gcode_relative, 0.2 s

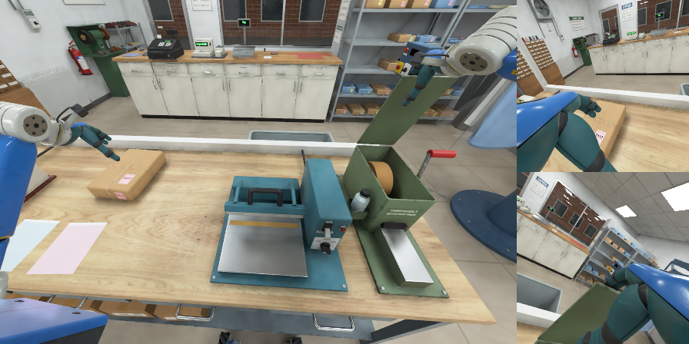R 702 -392 468, 44 -2 -90, 83 -37 42, 79, tips 15 0 124, 21 93 125, 4 95 126. L 587 483 315, 34 -33 -88, -71 -70 -1, 96, tips 15 18 120, 21 -111 121, 4 -112 123. Base. Head 3 42. Camera 138 5 644, 74 4 -67, 5 -100 0

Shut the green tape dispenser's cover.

T1 G91 G1 X-40.8 Y0.3 Z-15.4 A2.3 B1.9 C0.0 S77.9
T1 M100 (middle) 0.1 -1.0 -0.2
T2 G91 G1 X0.0 Y-0.3 Z0.1
